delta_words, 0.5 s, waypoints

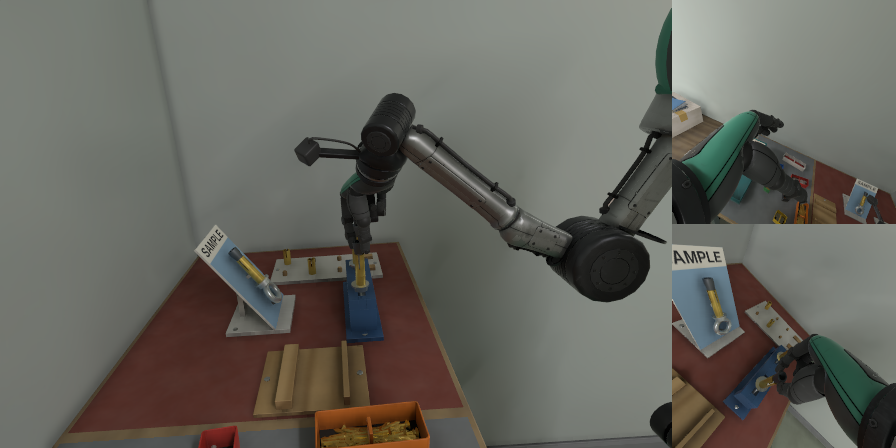R 19 248 617, -1 100 1, -25 -1 97, 2, tips 8 34 124, 22 58 126, 6 44 70, -10 42 62, -21 41 55. L 128 -171 146, -53 60 59, 78 8 62, 96, tips 15 12 123, 21 -106 124, 4 -106 125, -13 -107 122, -28 -104 102. Base. Camera 398, -2 33 94, 100 7 0

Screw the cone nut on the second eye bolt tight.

R right 0 close 2t509497500i493503500m500500500r500500500l500500500 L right 0 B500500500
